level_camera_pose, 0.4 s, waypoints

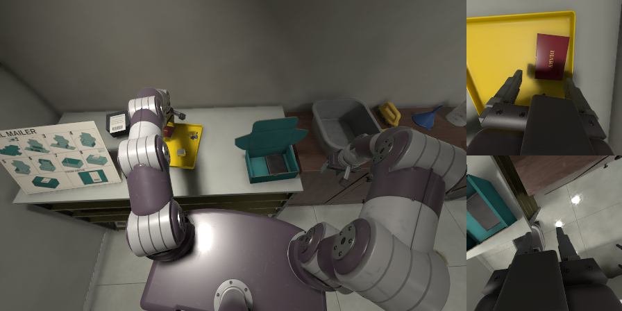R 392 673 330, 3 99 14, 98 0 -20, 48. L -345 754 621, -20 98 9, 34 -1 94, 86. Base. Head 9 59. Camera 1675, 0 86 51, 100 0 0
R598668333503599514598500480048 L414689405480598509534499594086 B500500500 E500500

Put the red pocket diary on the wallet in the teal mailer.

R598668333503599516598500481048 L407689410477597509526497597086 E499499
